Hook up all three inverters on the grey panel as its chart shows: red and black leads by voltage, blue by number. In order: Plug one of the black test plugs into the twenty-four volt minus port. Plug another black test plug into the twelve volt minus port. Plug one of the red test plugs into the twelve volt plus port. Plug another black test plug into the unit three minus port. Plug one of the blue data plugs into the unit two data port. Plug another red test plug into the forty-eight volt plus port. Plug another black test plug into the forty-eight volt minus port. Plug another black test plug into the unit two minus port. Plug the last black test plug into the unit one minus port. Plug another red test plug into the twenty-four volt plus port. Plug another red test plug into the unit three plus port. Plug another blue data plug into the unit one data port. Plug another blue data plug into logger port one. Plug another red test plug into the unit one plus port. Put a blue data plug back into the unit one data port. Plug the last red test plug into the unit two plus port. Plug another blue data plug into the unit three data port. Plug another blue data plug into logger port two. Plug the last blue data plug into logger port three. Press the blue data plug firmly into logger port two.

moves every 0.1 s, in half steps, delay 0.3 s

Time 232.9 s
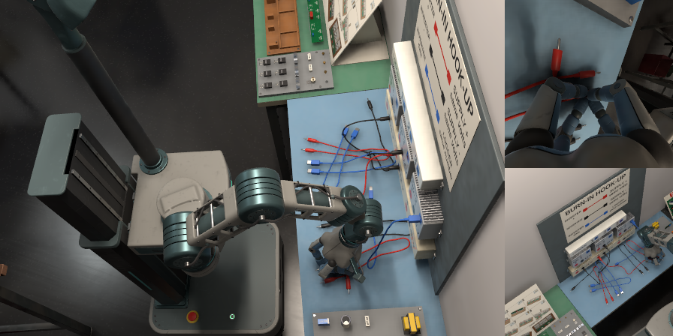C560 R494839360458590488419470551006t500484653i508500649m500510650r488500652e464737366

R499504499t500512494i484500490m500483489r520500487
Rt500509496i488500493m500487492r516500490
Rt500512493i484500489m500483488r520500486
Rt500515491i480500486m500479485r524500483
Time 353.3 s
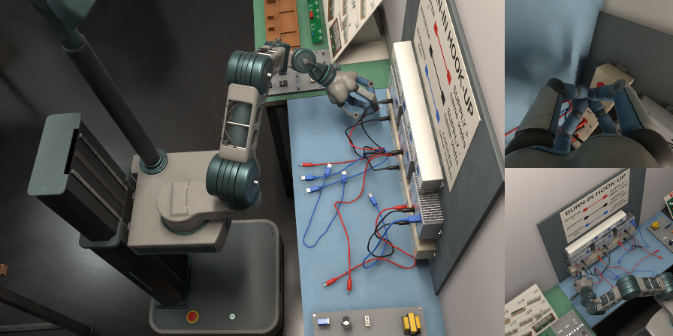C560 R537820474575560472544424453006t500485653i510500651m500510652r488500653e458740452

hold
hold
hold
hold
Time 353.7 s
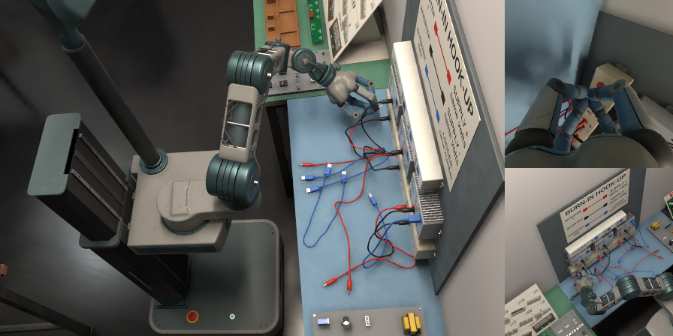C560 R537820474575560472544424453005t500486653i510500651m500510652r488500653e458740452

R506500500500510506500
R511500499502516510500
R514500502502514510500
R511500499502508507500
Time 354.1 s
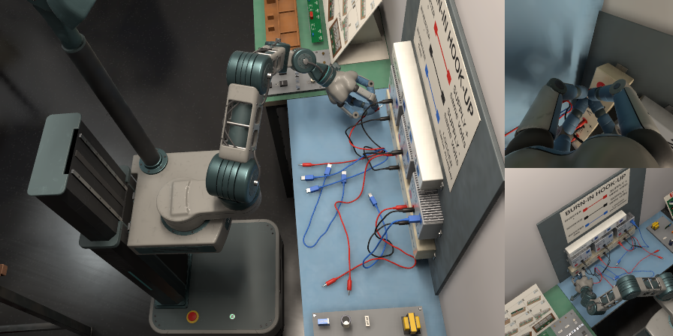C560 R538820473573561470544424451005t500486653i510500651m500510652r487500653e459741452

R508498500
R507498501500502503500
R506494503501504511500
R507492504502508521500
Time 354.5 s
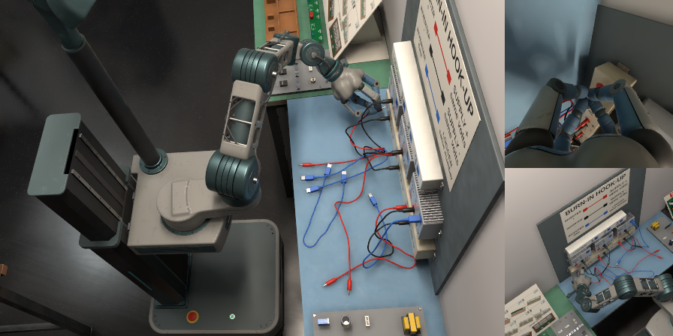C560 R540820474568565466544427448006t500485653i510500651m500510652r487500653e461742454

R507490504504510525500
R507490504504510525500
R506488505501506517500t500507497i491500495m500491494r513500492
R505488507t500510495i487500492m500486491r517500489
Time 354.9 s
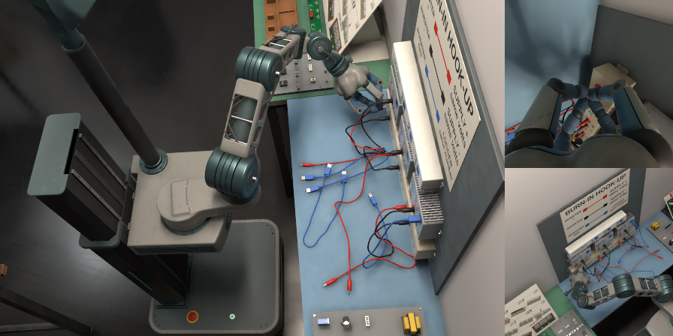C560 R541819474559572464549432445006t500485653i510500651m500510652r487500653e464741455

R504492504500502500500t500513493i483500489m500482488r521500486
R504496498t500516491i480500486m500479485r525500482
Rt500518488i477500482m500476481r528500478
R504500498t500521485i474500478m500473477r532500474
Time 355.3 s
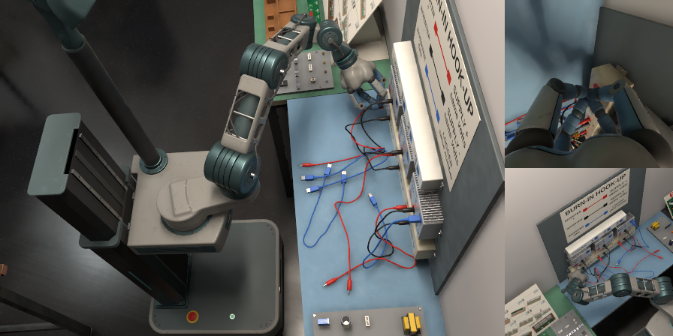C560 R541817475550578463553438442005t500485654i509500651m500510651r487500653e467742457

R504502501500498494500i474500479m500473478
R504500504500496492500t500521486
R503498503500496492500
R504498501499496489500
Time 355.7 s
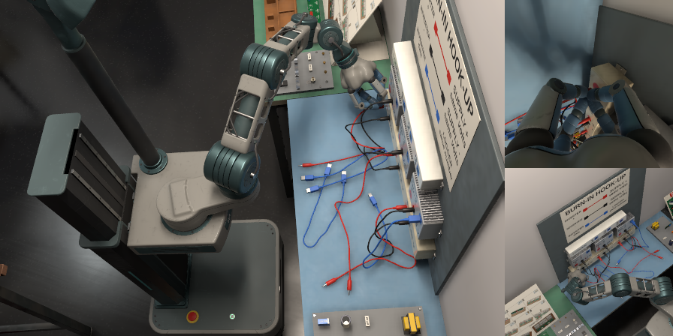C560 R542817475550578463553438442005t500485653i508500650m500509651r488500653e467742457

R506498500499496489500
R504500498499496489500
hold
R503498500500498497500
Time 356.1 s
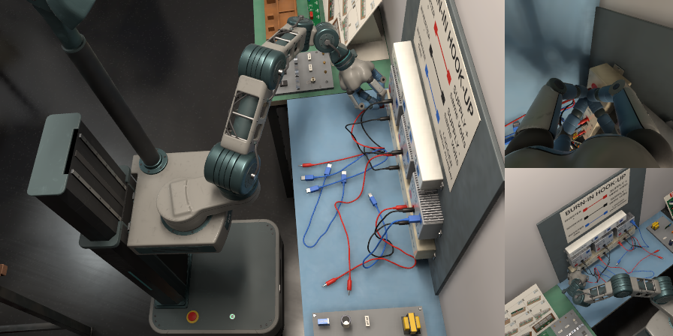C560 R542817475556574463550435444005t500485653i508500650m500509651r487500653e466742457

hold
hold
R506498500
hold
R507498501
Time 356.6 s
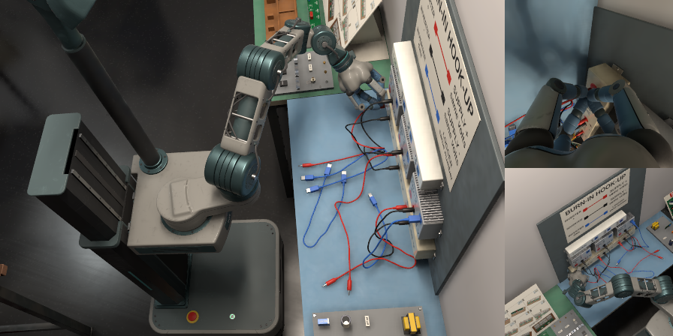C560 R542817475558573464550433445005t500485653i508500650m500509651r487500653e465741456

Ri475500480m500474479r531500475
Rt500515491i483500488m500482487r523500484
Rt500502499i500500501m500499500r505500497
Rt500493504i514500507m500513506r491500504
R500500500500498494500t500491505i515500507m500514507r488500505
R487506496500486479500t500490505i512500505m500511505r487500505
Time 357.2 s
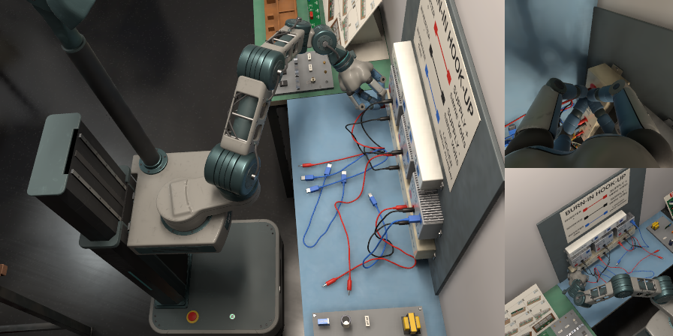C560 R542817475558573464550433445006t500485653i509500651m500510651r487500653e465742456

R478512494500474459500t500495502i511500504m500506502r490500503
R470520489499464439500t500499500i508500503r497500501e444518481
R466524490497458429500t500501499i503500501r501500500e441554503
R468524490495458431500i499500500
